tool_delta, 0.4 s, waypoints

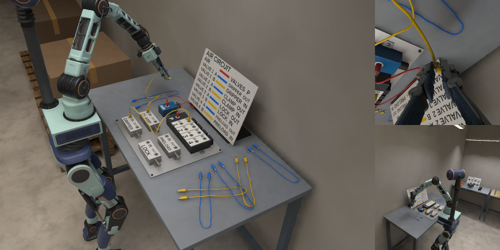R -114 1017 1783, 50 86 -9, 19 -1 98, 13. Base. Camera 1161, 0 61 79, 100 -1 0

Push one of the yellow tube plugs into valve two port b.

R489432358519521537487 B500500500
